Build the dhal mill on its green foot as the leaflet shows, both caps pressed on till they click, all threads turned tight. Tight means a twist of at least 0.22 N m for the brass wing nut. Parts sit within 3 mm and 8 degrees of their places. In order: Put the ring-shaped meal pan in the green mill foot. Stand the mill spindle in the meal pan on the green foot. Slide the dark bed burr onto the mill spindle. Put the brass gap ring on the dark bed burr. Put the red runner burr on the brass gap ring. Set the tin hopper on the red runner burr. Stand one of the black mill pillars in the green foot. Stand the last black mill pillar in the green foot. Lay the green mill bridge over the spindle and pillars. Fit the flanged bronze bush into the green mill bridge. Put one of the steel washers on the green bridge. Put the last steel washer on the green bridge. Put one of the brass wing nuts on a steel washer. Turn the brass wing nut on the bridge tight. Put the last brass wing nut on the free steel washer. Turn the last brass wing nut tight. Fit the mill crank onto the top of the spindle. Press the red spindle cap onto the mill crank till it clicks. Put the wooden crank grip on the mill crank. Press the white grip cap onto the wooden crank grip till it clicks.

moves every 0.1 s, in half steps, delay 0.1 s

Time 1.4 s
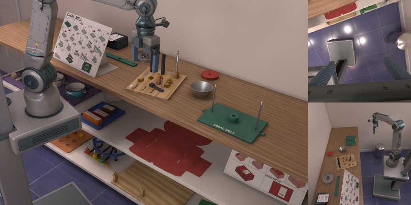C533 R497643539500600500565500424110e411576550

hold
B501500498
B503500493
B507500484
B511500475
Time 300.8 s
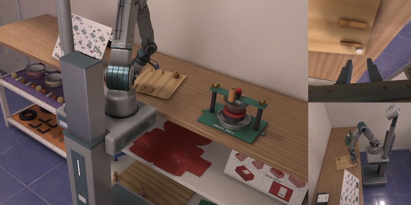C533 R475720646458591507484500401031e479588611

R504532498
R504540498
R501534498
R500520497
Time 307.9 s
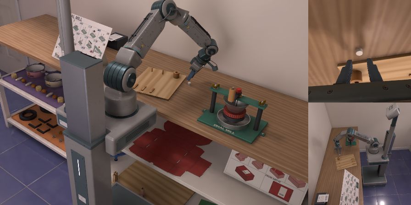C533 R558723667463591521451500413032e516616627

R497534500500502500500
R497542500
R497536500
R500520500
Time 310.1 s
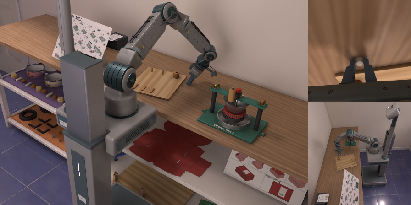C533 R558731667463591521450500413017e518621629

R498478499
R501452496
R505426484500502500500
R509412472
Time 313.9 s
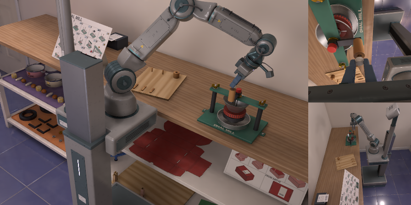C533 R592674562466591525441500419017e533598579

hold
hold
R500500500500500500491
R500500500500500500491
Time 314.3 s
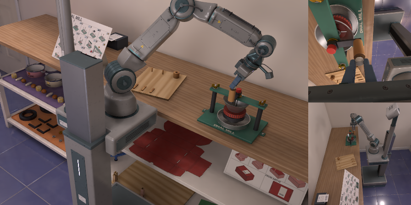C533 R592675562466591525441500419017e534599579

R503504505500500500491
R505508509
R509510512
R510514513
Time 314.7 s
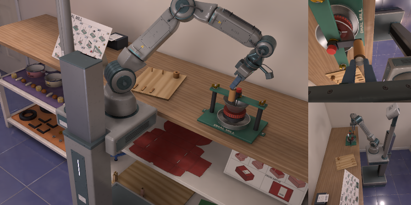C533 R592676563466591525441500420017e534599580

R512520517
R515522520
R514524521
hold
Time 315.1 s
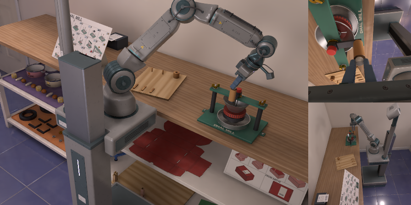C533 R593676563464590524441498420017e536600580

R513522523
hold
hold
hold
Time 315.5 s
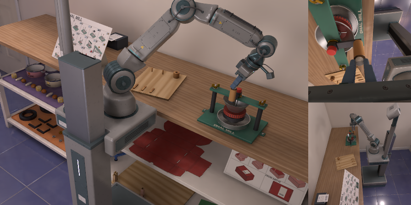C533 R593676563464590524441498420017e536601580

R507516513
R504510508
R500502503
R500494497
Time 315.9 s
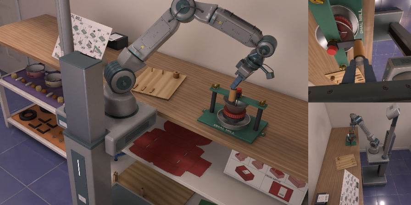C533 R593676563465591524441499419017e535600580

R502488494
R506484489
R505486491
R502494494
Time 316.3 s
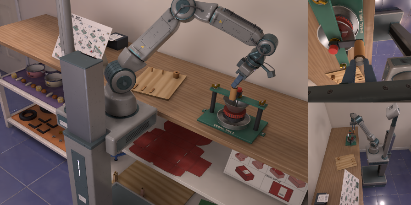C533 R594674562466591525441500419017e534599579

hold
hold
R495502503
R491508508
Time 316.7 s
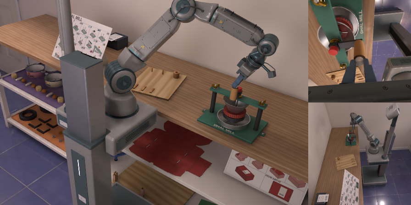C533 R594674561466591525441500419017e535599578

R493512509501500498500
R495512506
R498506503
hold
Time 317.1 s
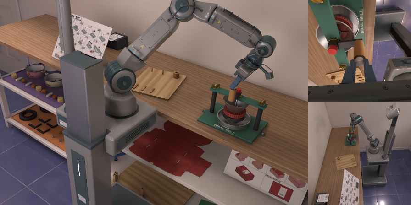C533 R592676563467591526441501420017e534598579

hold
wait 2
R500504503
hold
hold
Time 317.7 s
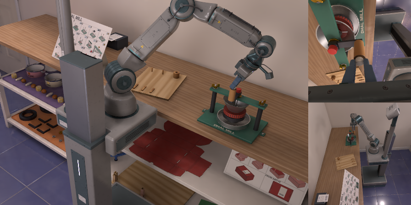C533 R592676563467591526441501420017e534598579

hold
R500502500
R500500500500500500511
hold
hold
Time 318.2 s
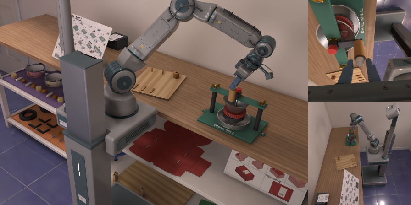C533 R592676563467591526441502420028e534598579

hold
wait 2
R500480500
R497460500500500500540
R490446500500500500540
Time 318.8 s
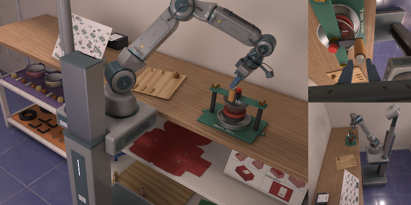C533 R592673563467591526441501420029e533598579

R482440501500500500527
R462434500
R442434500
R429438500
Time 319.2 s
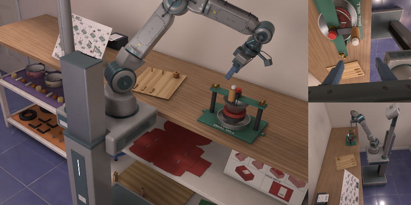C533 R586660563467591526441501420070e526592578

R433444501
R449458500
R466472498
R483486499
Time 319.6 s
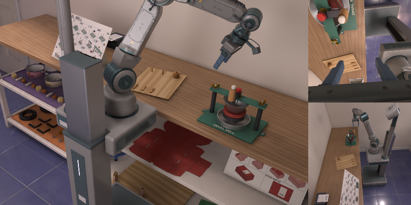C533 R574650563467591526441502420070e512583575

hold
hold
hold
hold
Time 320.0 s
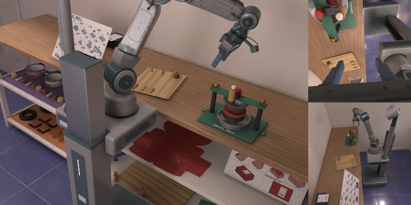C533 R572649563467591526441501420070e509582574

hold
hold
hold
hold
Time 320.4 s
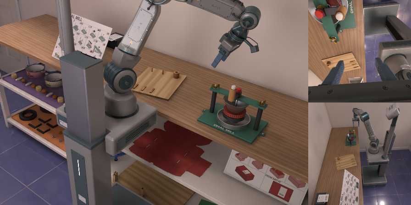C533 R572649563467591526441501419070e509582574

hold
hold
hold
hold
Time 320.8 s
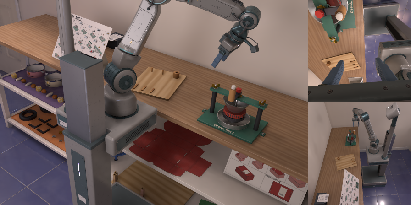C533 R572649563467591526441501419070e509582574

done
